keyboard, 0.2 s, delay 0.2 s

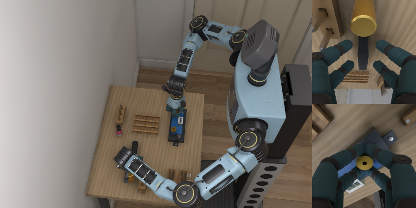R 98 1552 1021, 1 100 0, 71 -1 71, 0, tips 19 -6 131, 19 8 131, -19 8 132, -19 -7 131. L -108 1532 737, 4 94 35, -100 1 9, 32, tips 19 24 131, 19 -24 131, -19 -24 131, -19 24 131. Base. Camera 1606, 0 82 57, 100 0 0

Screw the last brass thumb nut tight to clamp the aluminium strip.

R> w1 e24 middle 0 -1 0 ring 0 0 1
